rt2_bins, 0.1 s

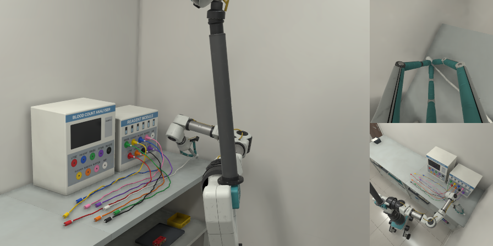R 272 -905 949, -29 -73 -61, 23 57 -79, 4, tips 0 -7 198, 8 5 199, -8 4 199. Base. Camera -2 1280 1660, 15 -96 -23, -98 -17 6

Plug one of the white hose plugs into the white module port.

0 130 130 131 128 128 128 255 128 128 128 128 128 128 128 128 128 128 128 128
